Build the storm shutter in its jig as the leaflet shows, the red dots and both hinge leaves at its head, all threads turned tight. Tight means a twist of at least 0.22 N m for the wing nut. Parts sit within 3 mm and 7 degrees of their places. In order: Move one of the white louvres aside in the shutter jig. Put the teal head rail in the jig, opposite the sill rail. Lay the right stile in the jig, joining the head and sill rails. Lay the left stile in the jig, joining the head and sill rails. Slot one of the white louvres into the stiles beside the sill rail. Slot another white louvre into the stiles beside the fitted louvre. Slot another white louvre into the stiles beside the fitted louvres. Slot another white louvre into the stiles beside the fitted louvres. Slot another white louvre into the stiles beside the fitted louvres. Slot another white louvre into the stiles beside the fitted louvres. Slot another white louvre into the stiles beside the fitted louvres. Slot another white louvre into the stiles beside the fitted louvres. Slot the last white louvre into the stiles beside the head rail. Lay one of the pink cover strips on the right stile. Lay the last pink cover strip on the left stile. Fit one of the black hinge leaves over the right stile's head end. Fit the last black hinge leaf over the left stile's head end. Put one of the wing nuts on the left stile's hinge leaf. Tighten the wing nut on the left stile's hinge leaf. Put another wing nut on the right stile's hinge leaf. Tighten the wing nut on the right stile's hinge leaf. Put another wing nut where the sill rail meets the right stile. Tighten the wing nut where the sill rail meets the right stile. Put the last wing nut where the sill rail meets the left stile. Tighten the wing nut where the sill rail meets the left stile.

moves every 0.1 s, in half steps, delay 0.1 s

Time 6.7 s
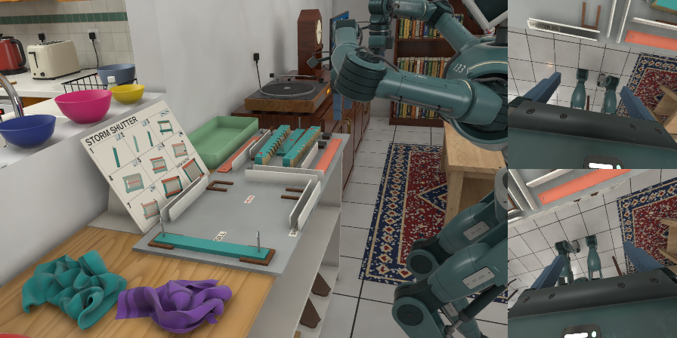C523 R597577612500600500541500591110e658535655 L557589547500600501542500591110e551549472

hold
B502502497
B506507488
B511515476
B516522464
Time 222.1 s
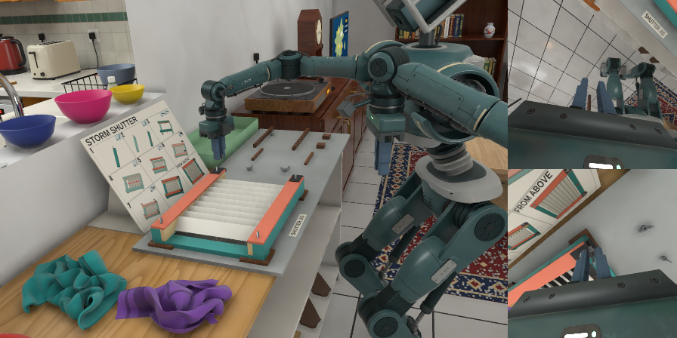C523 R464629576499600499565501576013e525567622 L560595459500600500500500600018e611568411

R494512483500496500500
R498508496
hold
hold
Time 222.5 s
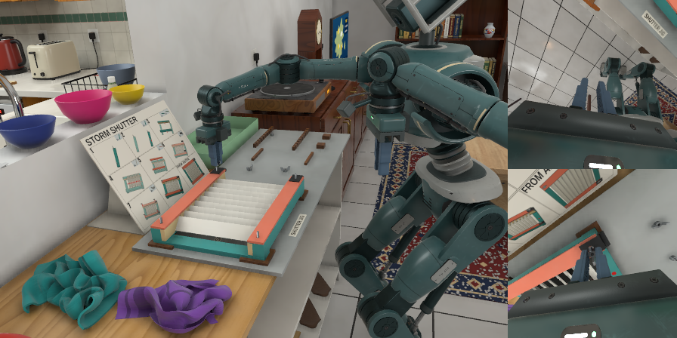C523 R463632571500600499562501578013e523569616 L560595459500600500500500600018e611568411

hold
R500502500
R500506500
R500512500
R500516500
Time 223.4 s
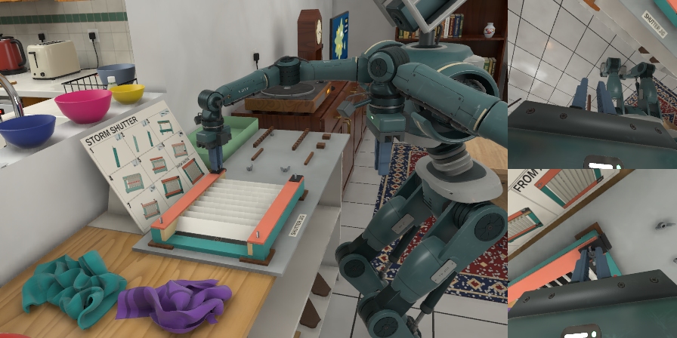C523 R463635571499600499562501578013e523571615 L560595459500600500500500600018e611568411

R500504500500546500500
R500504500500594500500
R500504500500614500500
R500504500500616500500
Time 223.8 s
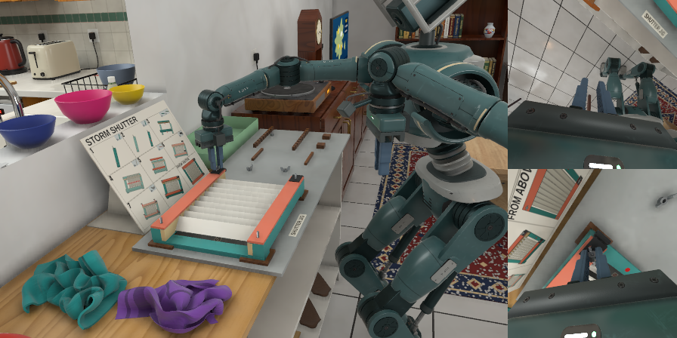C523 R462635571499600499589501546013e523571615 L560595459500600500500500600018e611568411

R502504501500616500500
R502504501500616500500e500494500
R502504501501616498500
R502504501501610498530
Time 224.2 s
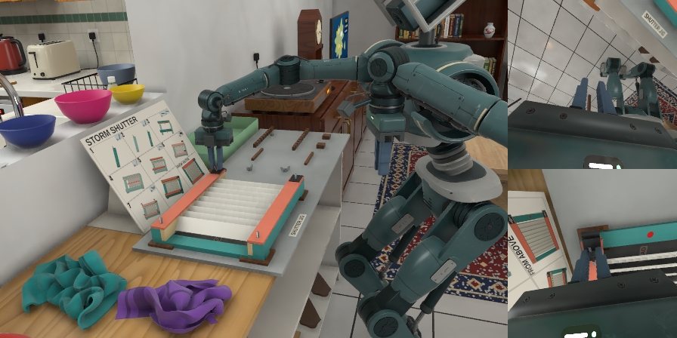C523 R462635571499600499594501466013e523570616 L560595459500600500500500600018e611568410

R503504499500572500500
R503504499500528500500
hold
R500498500
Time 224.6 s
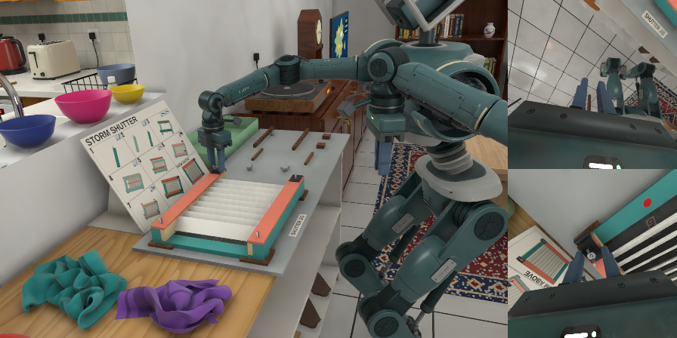C523 R463636571499600499571500430037e523570615 L560595459500600500500500600018e612567411

hold
R503498502
R524490507
R543484510
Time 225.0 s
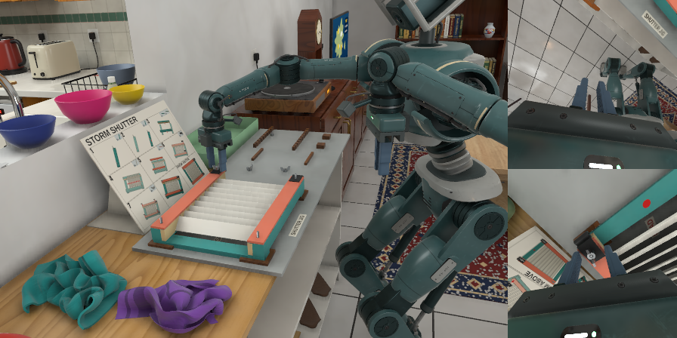C523 R463635571499600499571500430043e523570616 L560595459500600500500500600018e612567411

R550486495500492500500e511476539
R546496474500486500500
R522500460501482498500
R496500456501482498500
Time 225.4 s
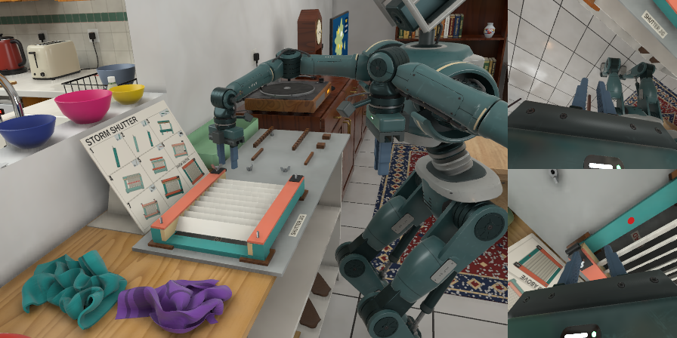C523 R473633569499600500576501435044e525566623 L560595459500600500500500600018e611568411

R475500459500482500500
R468500467498482499500
R459502491498482499500
R456502523500482500500
